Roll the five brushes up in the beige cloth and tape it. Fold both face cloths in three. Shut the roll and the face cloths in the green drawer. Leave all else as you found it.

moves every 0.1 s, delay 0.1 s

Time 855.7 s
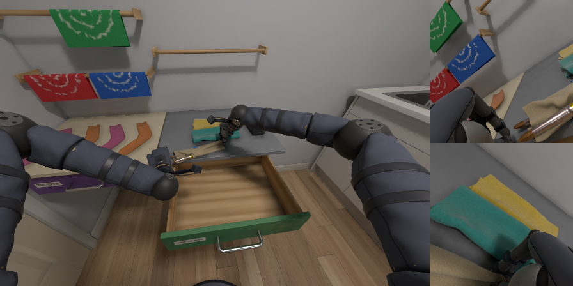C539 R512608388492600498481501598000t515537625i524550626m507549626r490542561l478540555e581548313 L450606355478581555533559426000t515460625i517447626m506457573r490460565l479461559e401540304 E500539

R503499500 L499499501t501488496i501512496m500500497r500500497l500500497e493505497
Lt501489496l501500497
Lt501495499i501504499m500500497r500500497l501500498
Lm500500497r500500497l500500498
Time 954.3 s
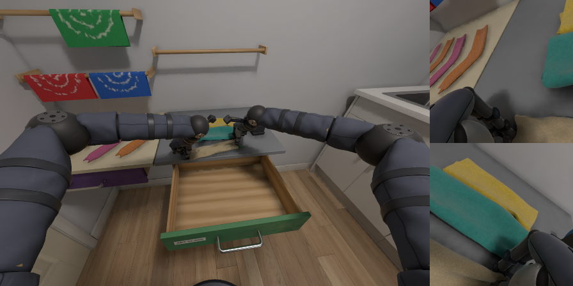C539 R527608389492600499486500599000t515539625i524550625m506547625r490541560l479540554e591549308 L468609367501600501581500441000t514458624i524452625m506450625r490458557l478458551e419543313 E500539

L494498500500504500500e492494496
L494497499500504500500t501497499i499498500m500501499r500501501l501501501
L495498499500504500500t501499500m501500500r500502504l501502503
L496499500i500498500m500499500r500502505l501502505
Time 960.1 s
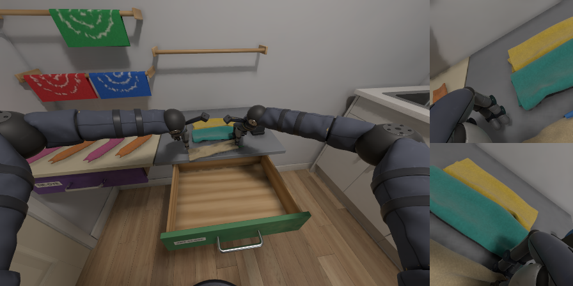C539 R527608389492600499486500599000t515539625i524550625m506547625r490541560l479540554e592548309 L469601376508599510530507405031t515476624i524430625m506430626r490459566l479461559e404539305 E500539

hold
hold
hold
hold
hold
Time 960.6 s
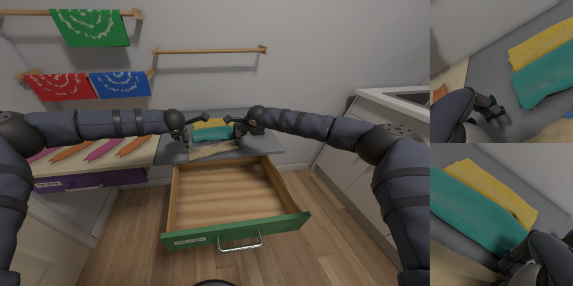C539 R527608389492600499486500599000t515539625i524550625m506547625r490541560l479540554e592548309 L469601376508599510530507405031t515476624i524430625m506430626r490459566l479461559e404539305 E500539

hold
hold
hold
hold
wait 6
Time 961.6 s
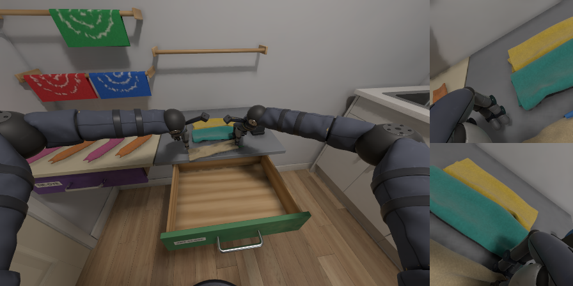C539 R527608389492600499486500599000t515539625i524550625m506547625r490541560l479540554e592548309 L469601376508599510530507405031t515476624i524430625m506430626r490459566l479461559e404539305 E500539

hold
hold
L501501500499500500500
L501502500497500500500
L501503501495500500500
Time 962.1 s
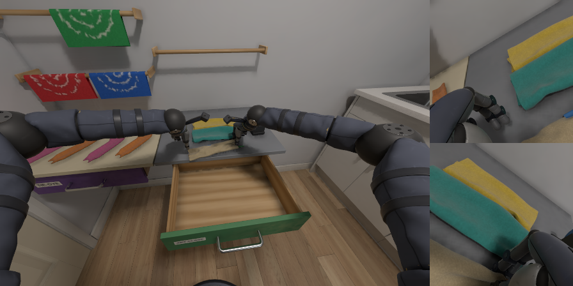C539 R527608389492600499486500599000t515539625i524550625m506547625r490541560l479540554e592548309 L469601376508599508530505405031t515476624i524430625m506430626r490459566l479461559e405539306 E500539

L502504502493500499500
L503505502491501499500
L504505502490501499500
L503506502491500499500
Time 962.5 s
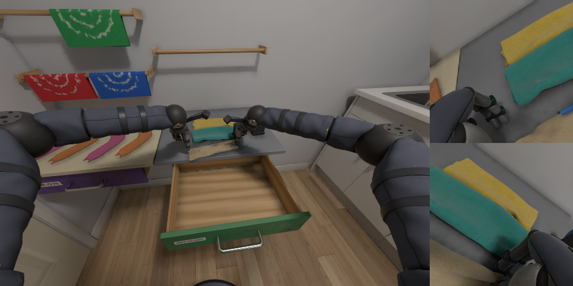C539 R527608389492600499486500599000t515539625i524550625m506547625r490541560l479540554e592548309 L470603376509599495529492405031t515476624i524430625m506430626r490459566l479461559e408541308 E500539

L502506502492500499500e508501504
L502505501494500499500e508500504
L502505501496500500500
L501506500
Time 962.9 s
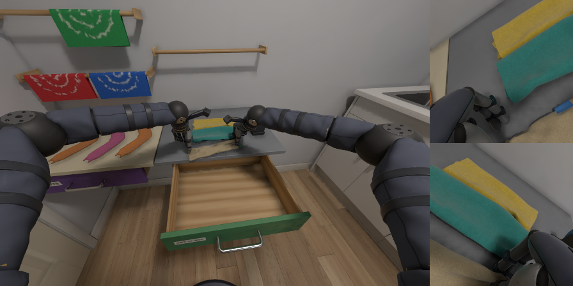C539 R527608389492600499486500599000t515539625i524550625m506547625r490541560l479540554e592548309 L471606376510598485529483406031t515476624i524430625m506430626r490459566l479461559e411541309 E500539

L500505500
L500505500
L501504500
L501503500
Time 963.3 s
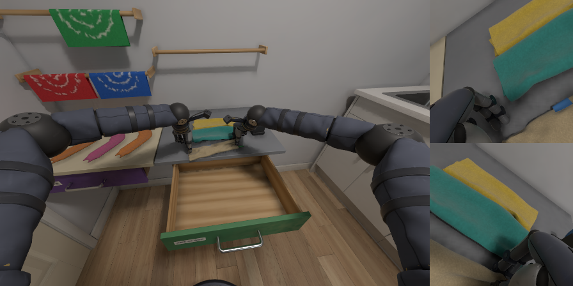C539 R527608389492600499486500599000t515539625i524550625m506547625r490541560l479540554e592548309 L472608376510598485529483406031t515476624i524430625m506430626r490459566l479461559e412542310 E500539

L500502500
hold
hold
hold
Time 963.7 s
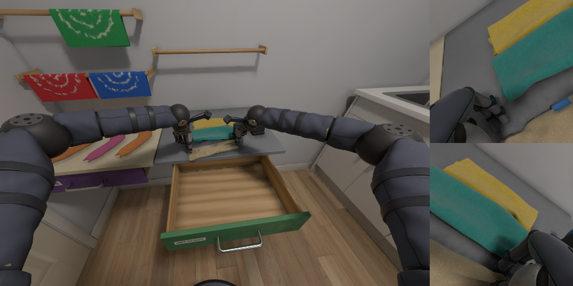C539 R527608389492600499486500599000t515539625i524550625m506547625r490541560l479540554e592548309 L472608376510598485529483406031t515476624i524430625m506430626r490459566l479461559e411543310 E500539

hold
hold
hold
hold
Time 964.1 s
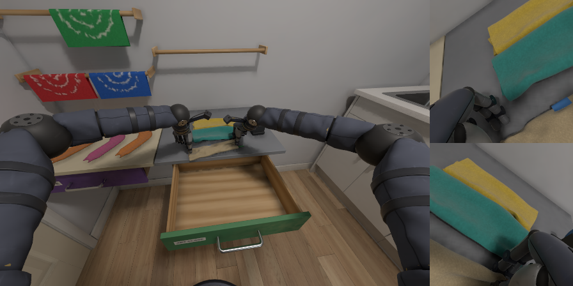C539 R527608389492600499486500599000t515539625i524550625m506547625r490541560l479540554e592548309 L472608376510598485529483406031t515476624i524430625m506430626r490459566l479461559e411543310 E500539

hold
hold
Lt500495500i500504500m500505500
hold
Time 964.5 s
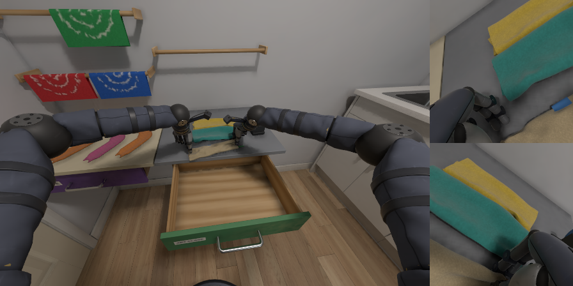C539 R527608389492600499486500599000t515539625i524550625m506547625r490541560l479540554e592548309 L472608376510598485529483406029t515475624i524431625m506431626r490459566l479461559e411543310 E500539

Li500504500m500506500
Lt500497500i500504500m500506500
Lt500497500i500504500m500506499
Lt500497500i500505500m500506499
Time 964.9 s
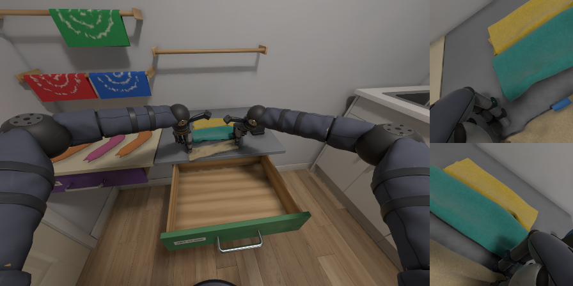C539 R527608389492600499486500599000t515539625i524550625m506547625r490541560l479540554e592548309 L472608376510598485529483406017t515470624i524437625m506439625r490459566l479461559e411543310 E500539

Lt500497500i500505500m500505500
Lt500497500i500505500m500504500
Lt500496500i500505500m500504500
Lt500496500i500505500m500505500
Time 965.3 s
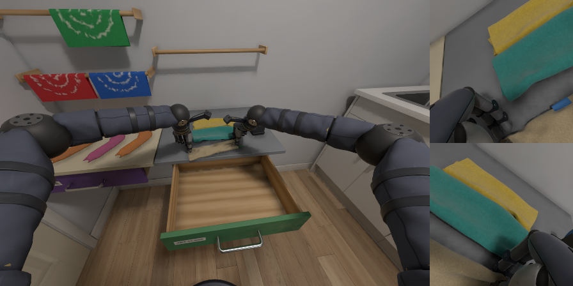C539 R527608389492600499486500599000t515539625i524550625m506547625r490541560l479540554e592548309 L472608376510598485529483406008t515466624i524443625m506445625r490459566l479461559e411543310 E500539

Lt500496500i500505500m500505500
Lt500496500i500505500m500505500
Lt500496500i500505500m500505500
Lt500496500i500506499m500504500
